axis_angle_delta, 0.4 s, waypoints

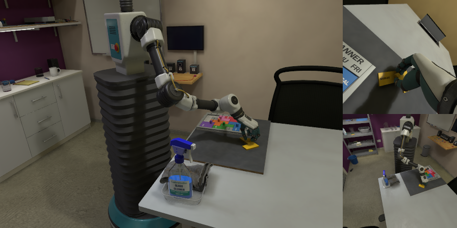R 340 -539 39, 0 0 -100, 64 -76 0, 16, tips 15 32 123, 23 64 125, 6 63 125, -10 40 65, -21 39 59. Base. Camera -603 -1260 664, 51 77 -38, 82 -57 -5

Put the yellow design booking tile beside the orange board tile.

position: 0.0 0.0 -0.5; rotation: -0.93 0.16 0.32 0.2; gripper: 0.8; thumb: 0.0 0.3 0.1; index: 0.0 -0.5 0.0; middle: 0.0 -0.7 0.0; ring: 0.0 0.0 0.2; little: 0.0 0.0 0.1
base: 0.0 0.0 0.0
